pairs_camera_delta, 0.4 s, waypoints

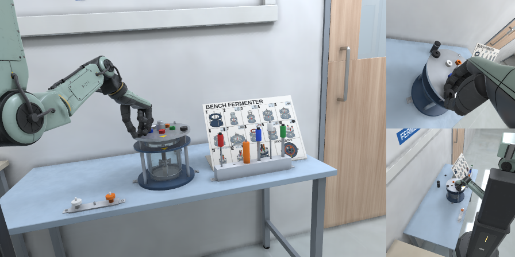R -201 13 917, 9 97 25, 64 -24 73, 18, tips 14 36 148, 31 70 150, 8 76 150, -14 52 67. Base. Camera 439, -8 -97 -24

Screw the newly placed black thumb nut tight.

position x=+2 y=+1 z=-1 rotation rx=+1.2 ry=+12.4 rz=+3.2 grip=-16 thumb thumb_x=+13 thumb_y=+34 thumb_z=-12 index index_x=-3 index_y=-14 index_z=-6 middle middle_x=-1 middle_y=-18 middle_z=-8 ring ring_x=+0 ring_y=+0 ring_z=+0 | base forward=+0 left=+0 turn_left=+0.0
